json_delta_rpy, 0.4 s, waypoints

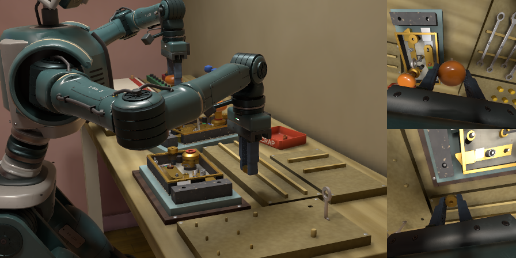R 443 -293 60, 0 0 -100, -25 97 0, 23. L 340 232 148, -1 0 -100, -20 98 0, 51. Base. Camera 201 -1373 460, 11 96 -27, 99 -13 -3

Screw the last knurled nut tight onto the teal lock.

{"right": {"position": {"x": -83.4, "y": 21.6, "z": 18.7}, "rotation": {"roll": 0.1, "pitch": 0.2, "yaw": 14.5}, "grip": 0.12}, "left": {"position": {"x": -0.1, "y": -0.1, "z": 0.6}, "grip": 0.37}}
